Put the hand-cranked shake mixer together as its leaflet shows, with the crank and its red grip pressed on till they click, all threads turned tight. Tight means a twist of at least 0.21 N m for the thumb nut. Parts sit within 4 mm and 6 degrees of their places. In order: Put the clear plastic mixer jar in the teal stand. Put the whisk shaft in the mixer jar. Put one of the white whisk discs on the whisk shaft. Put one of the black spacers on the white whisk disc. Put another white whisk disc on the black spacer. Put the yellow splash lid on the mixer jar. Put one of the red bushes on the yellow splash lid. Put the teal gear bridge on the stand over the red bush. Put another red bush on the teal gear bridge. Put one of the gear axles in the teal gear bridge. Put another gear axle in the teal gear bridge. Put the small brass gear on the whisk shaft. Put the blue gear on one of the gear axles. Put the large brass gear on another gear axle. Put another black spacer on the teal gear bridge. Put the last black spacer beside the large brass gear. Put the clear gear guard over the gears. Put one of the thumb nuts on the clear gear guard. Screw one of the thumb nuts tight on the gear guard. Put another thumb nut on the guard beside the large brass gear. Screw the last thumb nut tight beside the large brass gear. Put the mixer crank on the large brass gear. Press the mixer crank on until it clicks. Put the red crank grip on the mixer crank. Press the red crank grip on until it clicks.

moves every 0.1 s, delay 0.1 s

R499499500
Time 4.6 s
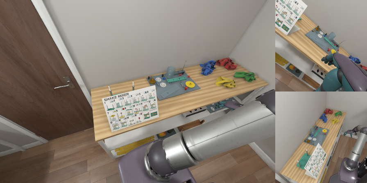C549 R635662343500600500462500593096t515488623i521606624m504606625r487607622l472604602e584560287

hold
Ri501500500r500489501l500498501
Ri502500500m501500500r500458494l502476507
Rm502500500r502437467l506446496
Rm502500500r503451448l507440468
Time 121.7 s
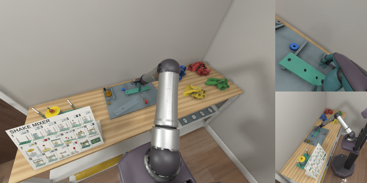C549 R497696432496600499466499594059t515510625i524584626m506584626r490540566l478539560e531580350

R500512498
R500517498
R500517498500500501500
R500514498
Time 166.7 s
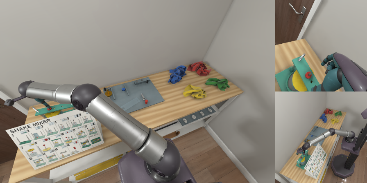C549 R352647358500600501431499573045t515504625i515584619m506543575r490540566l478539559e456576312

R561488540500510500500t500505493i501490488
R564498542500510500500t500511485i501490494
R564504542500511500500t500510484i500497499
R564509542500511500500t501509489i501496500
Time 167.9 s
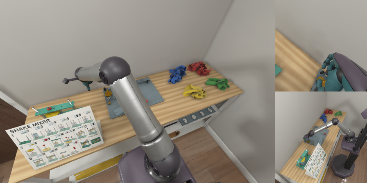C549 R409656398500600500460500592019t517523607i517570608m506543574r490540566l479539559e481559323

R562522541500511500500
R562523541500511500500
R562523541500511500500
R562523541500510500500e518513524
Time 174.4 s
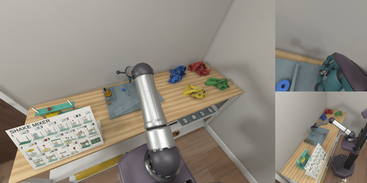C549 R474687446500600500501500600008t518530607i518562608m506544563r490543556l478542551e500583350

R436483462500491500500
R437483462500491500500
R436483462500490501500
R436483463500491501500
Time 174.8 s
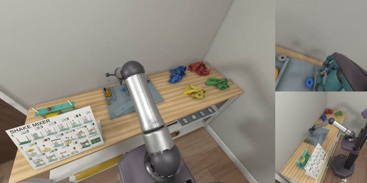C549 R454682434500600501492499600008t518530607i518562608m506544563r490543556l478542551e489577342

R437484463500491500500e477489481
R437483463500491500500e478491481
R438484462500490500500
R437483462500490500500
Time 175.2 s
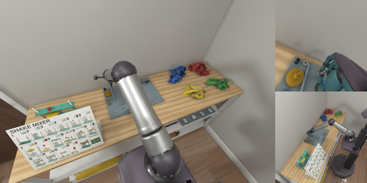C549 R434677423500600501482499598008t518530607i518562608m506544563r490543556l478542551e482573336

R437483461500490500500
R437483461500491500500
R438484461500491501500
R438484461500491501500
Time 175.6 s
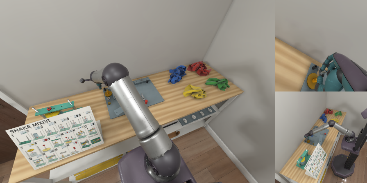C549 R414672411500600501472499596008t518530607i518562608m506544563r490543556l478542551e475572330

R438484461500491501500
R439484459500491500500t499505498i502491496m500501500
R439485459500491500500
R440485458500490500500
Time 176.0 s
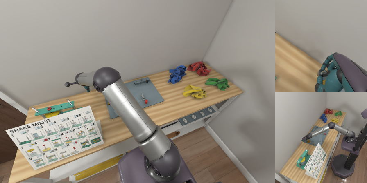C549 R394667398500600501462499593008t517530607i518562608m506545563r490543556l478542551e468573324

R440486457500490500500e480513488
R441485456500490500500
R442486455500491501500
R443487453500491501500
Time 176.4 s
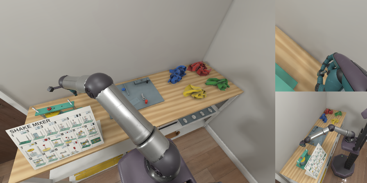C549 R375663385500600501453499588008t517530607i518562608m506545563r490543556l478542551e461576320

R445488451500491501500
R449491448500491500500
R455493446500491500500
R468498449500492500500
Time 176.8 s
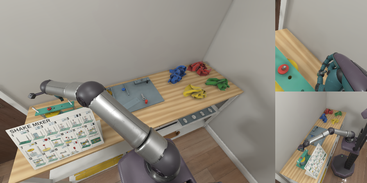C549 R358660369500600501444499583008t517530607i518562608m506545563r490543556l478542551e454581314

R481500456500494501500
R492502471500496501500
hold
hold
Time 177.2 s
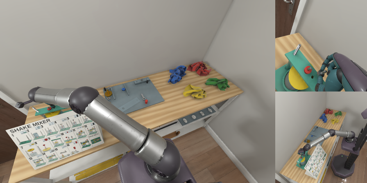C549 R353661359499600501440499580008t517530607i518562608m506545563r490543556l478542551e452581309

hold
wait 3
R502498499
R503498499
hold
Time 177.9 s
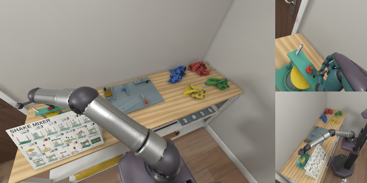C549 R353661358499600501439499580008t517530607i518562608m506545563r490543556l478542551e452580309

hold
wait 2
R501503496501500499500
R501506493502500499500
R500508493
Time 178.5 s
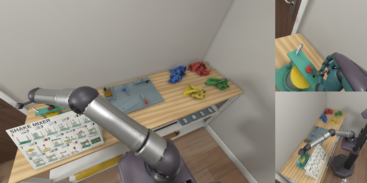C549 R353661358499600501439499580008t517530607i518562608m506545563r490543556l478542551e452580308

R501507495502500500500
R501508498
R502509499
R501510499
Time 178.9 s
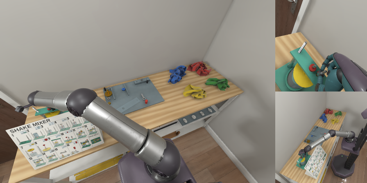C549 R353664356500600503439498580008t517530607i518562608m506545563r490543556l478542551e451581307

R501509499
Rt501505498i501492495
R502502500
hold
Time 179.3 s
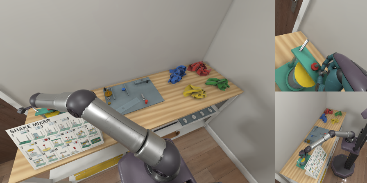C549 R353667356500600503439498580008t517530607i518562608m506545563r490543556l478542551e450582307

hold
hold
Rt500504498i501494497
R502497499t500501499i500498499
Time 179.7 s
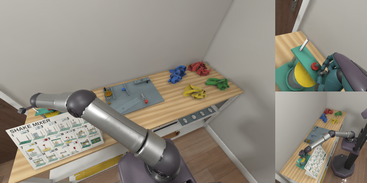C549 R353667356500600503439498580008t518530607i518562608m506545563r490543556l478542551e450582307

Rt500499500i500501500
R501493499t500496500i500503500
R501482499t500494501i500505499
R503467501t500498500i500502500m500499503r500499502l500499501
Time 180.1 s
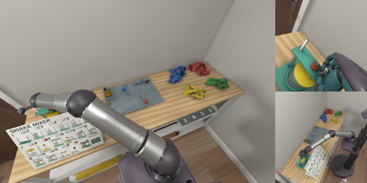C549 R353666356500600503439498580012t518527607i518564608m506545563r490543556l478542551e450582307

R512453506500503500500t499497499i499505500m500499506r500499504l500499503
R523447514500505500500t499498499m500498507l501498506
R538455524499508500500m500499507r500499506l500500504e527466508
R550467533499509500500m500500505r500500504l500500502e531466512
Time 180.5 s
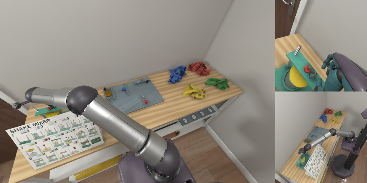C549 R356653359500600503442497581018t517523606i517570608m506543570r490542560l478540555e456573307

R559482538499509500500r499500503l500500502
R563492541500509500500r500500502
R565501542500509500500m500500501
R565506542500509500500l501500501
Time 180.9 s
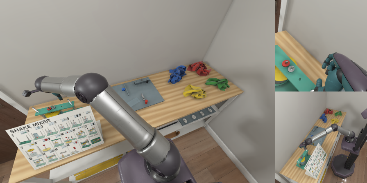C549 R374647371500600502450498587019t517523606i517570608m506544574r490541564l478540557e466563311

R565509542500509499500r500499501l501500501
R565511542500510499500
R565513542500510500500r500499501l500499501
R565515542500510500500
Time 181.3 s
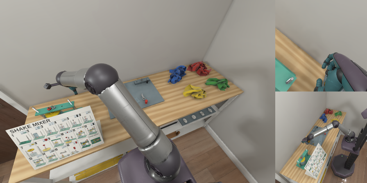C549 R393650385500600502459498591019t517523606i517570608m506544574r490540565l479540558e473559314

R564517541499509500500e521498519
R564517541499509500500e520500520
R563518541500509500500e519503521
R563519541500509500500
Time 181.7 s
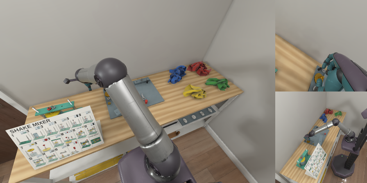C549 R413656398501600501469499595019t517523606i517570608m506544574r490540566l478539559e479558320

R563520541500509500500
R564520541500510500500
R563521541500510500500
R563522541500510500500
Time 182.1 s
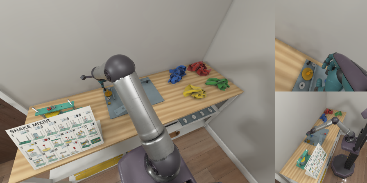C549 R432662411501600501479499598019t517523606i517570608m506544574r490540566l478539559e485560327

R563522541500509500500
R563522541500509500500
R563522541500509500500
R563522540500509500500
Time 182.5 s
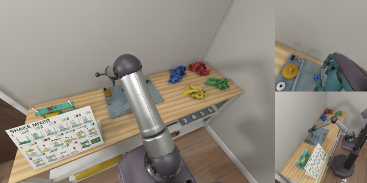C549 R451670424501600501489499599019t517523606i517570608m506544574r490540566l478539559e491565335

R563522541500509500500
R562523540500509501500
R562523540500510500500e531530530
R562523540500510500500e532533529
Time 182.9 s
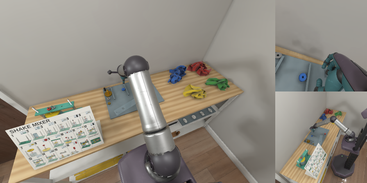C549 R470677438501600500499500600019t517523606i517570608m506544574r490540566l478539559e499573344

R562523540500510500500
R563523541501509500500
R562522540501509501500
R560520539501509500500
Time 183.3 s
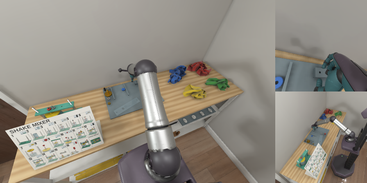C549 R489685451501600500509500600019t517523606i517570608m506544574r490540566l478539559e509585352

R553516533500508500500
R542512526500506500500
R528507516
R515503508501502500500
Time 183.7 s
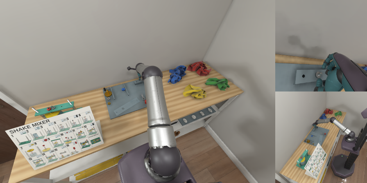C549 R505690461501600499517501599019t517523606i517570608m506544574r490540566l478539559e516596357

hold
hold
hold
hold
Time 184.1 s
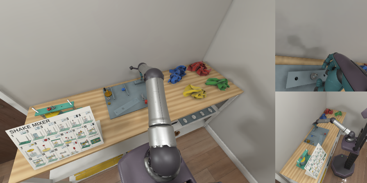C549 R508691463501600500518500598019t517523606i517570608m506544574r490540566l478539559e517597357

hold
hold
R499499499
R498499499
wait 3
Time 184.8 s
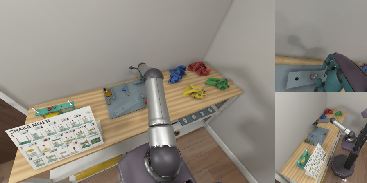C549 R507690463501600500518500598019t517523606i517570608m506544574r490540566l478539559e517597357

R500510498500500501500
R500520498
R500529498
R500529499
R500524499
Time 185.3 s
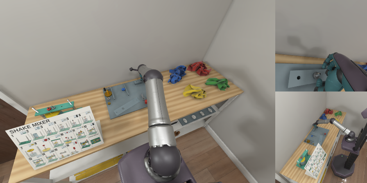C549 R507697463500600500518500598019t517523606i517570608m506544574r490540566l478539559e516603358

R500516499t501505500i501495500
R500510499
R500504499t500504500i500495500
Rt500502500i500495500
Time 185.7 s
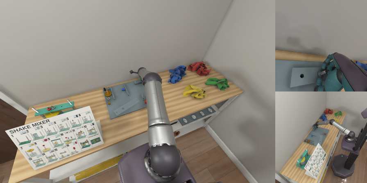C549 R507702463500600500518500598013t518527607i518566608m506544574r490540566l478539559e516606359

Ri501495500
Rt500502500i501495500
Rt500500499i500499500
Rt500503498i500498498m500500498r500501498l500500499
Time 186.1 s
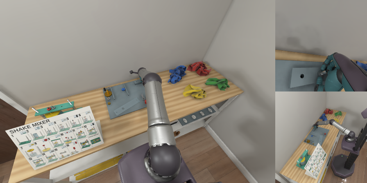C549 R507702463500600500518500598009t518528607i518562608m506544574r490540566l478539559e516606359

Rt500505497i500495497m500500497r500500497l501500497
Rt500505498i501495498m500500497r500500497
R500499498t500506498i501493498m500500497r500500497l501501497
R500492498t500505498m500500497r500500497
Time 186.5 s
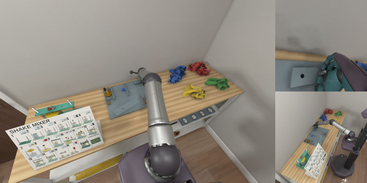C549 R507702463500600500518500598008t518530606i518563607m506544571r490540563l479539556e516606359

R500484498m500500497r500500497l500501498
R500472499m500500497r500500497l500500498
R500466499
R501472499m500500497r500501497l500501498
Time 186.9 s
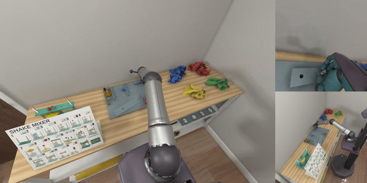C549 R507697463500600500518500598008t518530606i518563608m506544567r491540559l479540554e516601358

hold
Rm500500497r499501498
R500497499m500501498r499501499l500501499
hold
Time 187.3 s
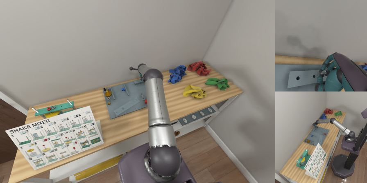C549 R507692463500600500518500598008t518530606i518563608m506544564r490541557l479541552e517598357

hold
R489495491500498500500r500502499
R477492483500497500500
R462486473500494500500
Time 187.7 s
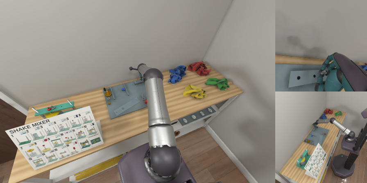C549 R504691461500600500517500599008t518530606i518563608m506545563r490543556l478542551e515596356

R452481465500493500500e477462485
R447478461500492500500
R444477459500491500500
R443476458500491500500
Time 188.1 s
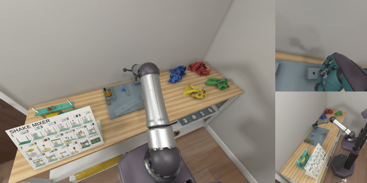C549 R489685450500600500509500600008t518530606i518563608m506545563r490543556l478542551e507583351

R443476458500491500500
R443475458500491500500
R444475458500491500500
R444475458500491500500
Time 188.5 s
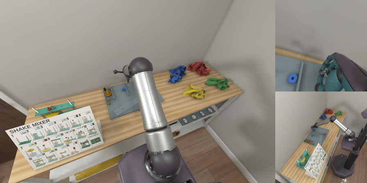C549 R471678437500600501499499600008t518530606i518563608m506545563r490543556l478542551e498572343

R444476459500491500500
R443476459500491500500
R443476459499491500500e482481476
R443476458499491500500e484482476
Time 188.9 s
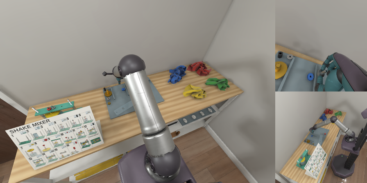C549 R453670424500600501489499599008t518530606i518563608m506545563r490543556l478542551e490564334

R444476458500491500500e485484477
R443477458500491500500
R444477458500491500500
R444478458500491500500
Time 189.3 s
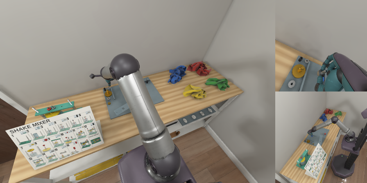C549 R435664411500600501480499598008t518530606i518563608m506545563r490543556l478542551e485560326

R443478459500491501500t500504498i501492496
R443479458500491501500
R443479459500491501500
R443481458500491500500
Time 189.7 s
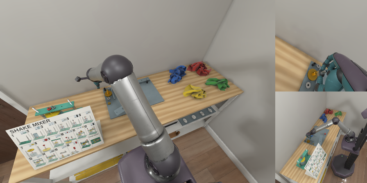C549 R416657399499600501470499595008t518530606i518563608m506545563r490543556l478542551e480557319

R443482458500491500500
R442484457500491500500
R442485457500491500500
R442487457500491500500
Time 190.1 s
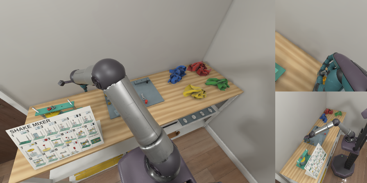C549 R398652386500600501461499592008t518530606i518563608m506545563r490543556l478542551e474558314

R442490457500491501500e478512490
R441494457500491501500e476516491
R442500457500491501500e473520492
R445511459501492501500e470525492
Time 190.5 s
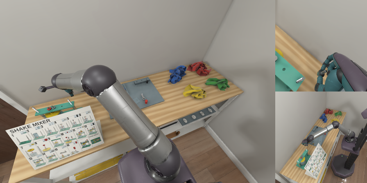C549 R379650372499600501452499588008t518530606i518563608m506545563r490543556l478542551e467562311

R450521463501492501500
R464529472501493500500
R477530482500494500500
R490522491
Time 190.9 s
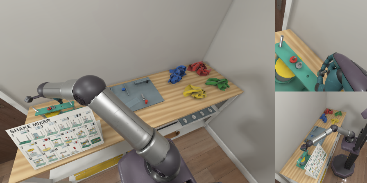C549 R366658363499600501445498584008t518530606i518563608m506545563r490543556l478542551e459570309

R497512496500498501500
hold
hold
hold
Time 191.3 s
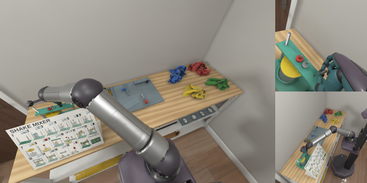C549 R365661362499600501444498583008t518530606i518563608m506545563r490543556l478542551e458571309

hold
hold
hold
R503498500
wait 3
